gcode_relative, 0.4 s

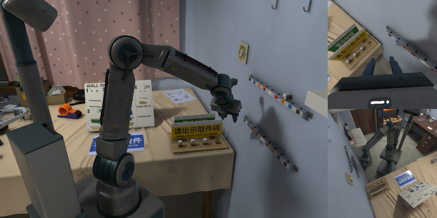R 551 -150 285, 56 9 -82, 16 -99 0, 42. Base. Camera -275 -578 763, 64 63 -43, 69 -72 -3

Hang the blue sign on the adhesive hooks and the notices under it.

G91 G1 X29.5 Y54.7 Z-68.5 A0.4 B0.2 C17.0 S42.0
